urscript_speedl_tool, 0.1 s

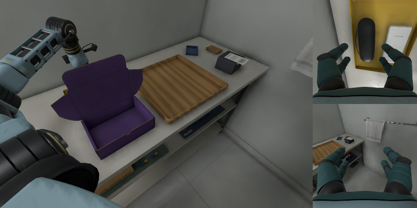R 507 156 -32, 25 20 95, 96 2 -26, 86, tips 19 -52 132, 19 50 133, -19 50 133, -19 -50 133. L -328 407 575, -2 98 20, 58 18 -80, 74, tips 19 45 131, 19 -45 132, -19 -45 132, -19 45 132. Base. Head 34 47. Camera 514, 0 73 68, 100 0 0

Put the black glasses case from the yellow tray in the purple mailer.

speedl(in_tool([0.000, 0.000, 0.000, 0.00, 0.00, 0.00]), a=5) # right
rq_move(53) # right
set_thumb([0.000, -0.102, -0.019]) # right
set_index([0.000, 0.153, -0.026]) # right
set_middle([0.000, 0.153, -0.026]) # right
set_ring([0.000, -0.154, -0.025]) # right
speedl(in_tool([-0.006, -0.002, 0.005, 0.03, -0.05, -0.03]), a=5) # left
rq_move(110) # left
set_thumb([0.000, -0.082, 0.000]) # left
set_index([0.000, 0.124, 0.003]) # left
set_middle([0.000, 0.124, 0.003]) # left
set_ring([0.000, -0.124, 0.003]) # left
set_base([0.000, 0.000, 0.00])
set_head([0.00, 0.00])
